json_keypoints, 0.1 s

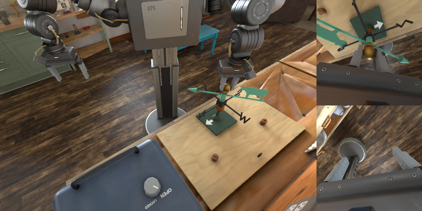R 379 -429 302, 0 0 -100, 0 -100 0, 110. L 463 224 239, -6 0 -100, -12 -99 0, 31. Camera 936 -57 679, -67 -2 -74, 5 100 -7
{"right": {"points": [379.4, -429.2, 422.4, 379.3, -364.2, 302.4, 379.3, -494.2, 302.4]}, "left": {"points": [470.4, 223.4, 358.7, 460.0, 198.7, 239.0, 466.1, 248.9, 238.8]}}

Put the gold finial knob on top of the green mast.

{"right": {"points": [379.3, -429.3, 422.4, 379.3, -364.3, 302.4, 379.2, -494.3, 302.4]}, "left": {"points": [470.6, 223.5, 354.0, 460.6, 201.9, 234.3, 465.9, 245.9, 234.1]}}
